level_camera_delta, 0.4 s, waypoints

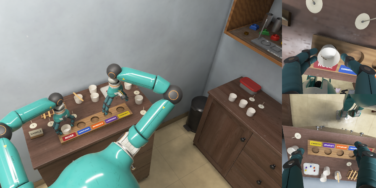R -104 890 844, 0 100 0, -75 0 -66, 126, tips 0 -75 146, 12 74 147, -12 74 147. L -399 1052 805, 2 100 0, 75 -2 66, 61, tips 0 40 145, 12 -38 147, -12 -39 147. Base. Camera 1099, 2 69 73, 100 -4 0

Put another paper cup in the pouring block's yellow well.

R500500500 L500474500500500500499t500500500i500500500m500500501
